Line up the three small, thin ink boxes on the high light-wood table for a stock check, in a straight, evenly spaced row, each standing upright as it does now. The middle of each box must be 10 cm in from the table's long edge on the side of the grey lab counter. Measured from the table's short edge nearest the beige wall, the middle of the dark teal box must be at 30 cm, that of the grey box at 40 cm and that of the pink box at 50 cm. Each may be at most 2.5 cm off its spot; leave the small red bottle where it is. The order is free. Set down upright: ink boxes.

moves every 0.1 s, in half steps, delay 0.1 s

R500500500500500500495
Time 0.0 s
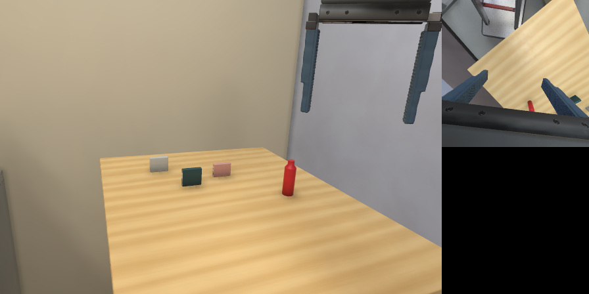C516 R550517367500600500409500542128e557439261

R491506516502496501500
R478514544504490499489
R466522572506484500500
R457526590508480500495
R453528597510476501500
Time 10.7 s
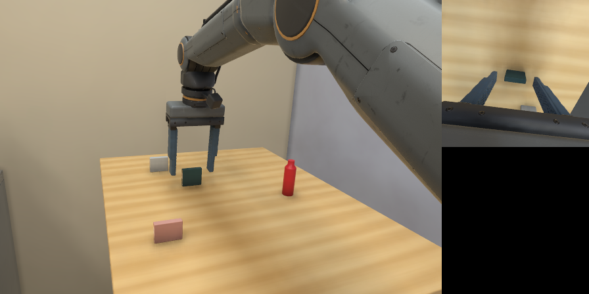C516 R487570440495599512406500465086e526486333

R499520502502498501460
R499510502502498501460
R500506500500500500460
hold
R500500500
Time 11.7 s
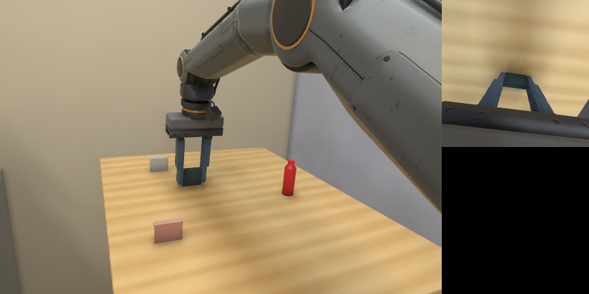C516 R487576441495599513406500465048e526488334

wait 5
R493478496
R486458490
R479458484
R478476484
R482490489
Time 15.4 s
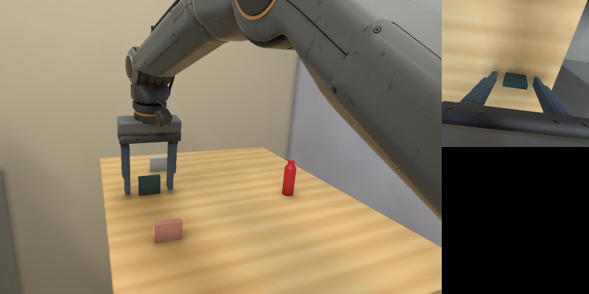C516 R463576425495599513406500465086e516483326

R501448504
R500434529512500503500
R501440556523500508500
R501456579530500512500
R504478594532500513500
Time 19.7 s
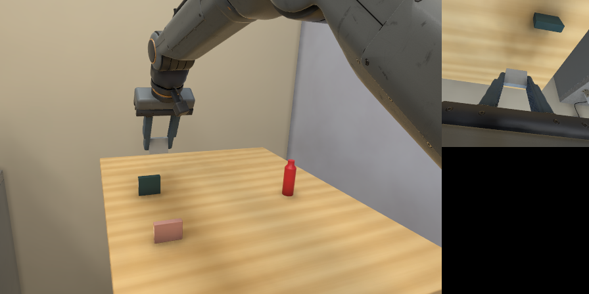C516 R464557454481584550407500464048e522477324

R506500471
R510500439
R516496411
R518500401
R519500393498502499500
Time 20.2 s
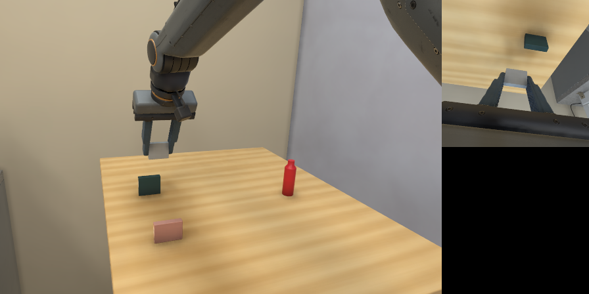C516 R466557437480584551407500464048e526464311

R517500393
R518508395
R518518397
R514540409
R512560426
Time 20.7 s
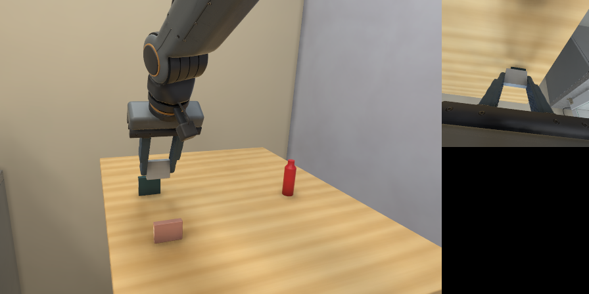C516 R470560412481584551406500465048e531453296

R508566455
R504558478
R502542494
R500524500
R499510502
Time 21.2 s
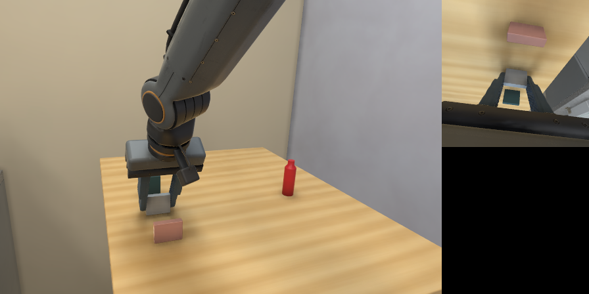C516 R471574403481584550406500465048e530452294

R500504500
hold
hold
R500500500
hold
hold
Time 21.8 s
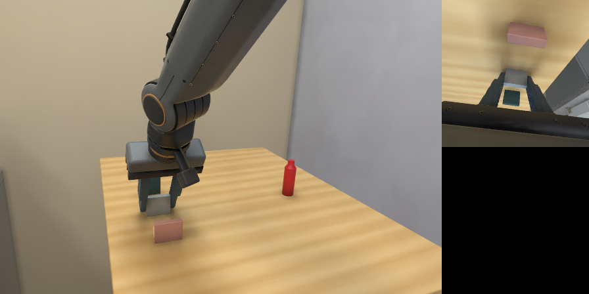C516 R471574404481584551406500465048e530452295

hold
R500500500500500500538
hold
hold
hold
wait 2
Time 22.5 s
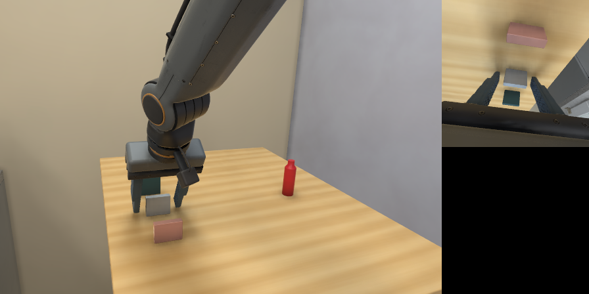C516 R471574403481584550406500465086e530453295

R503490497
R507466483
R510440472
R512416464
R509406473500502500500
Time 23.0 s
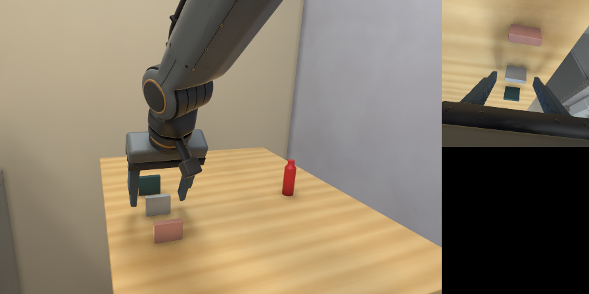C516 R473566399481584551406500465086e535448286

R496400501
R485412525
R483436533
R486460527
R491482516
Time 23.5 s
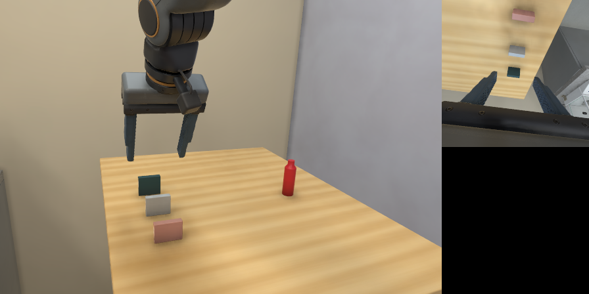C516 R471545401481584551406500466086e537446282

hold
hold
hold
hold
hold
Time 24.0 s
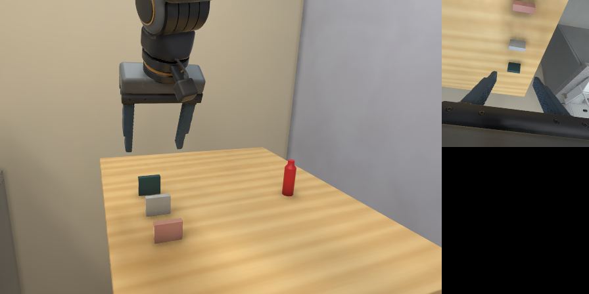C516 R470542403482584551406500466086e537446283

hold
R500500500
hold
hold
hold
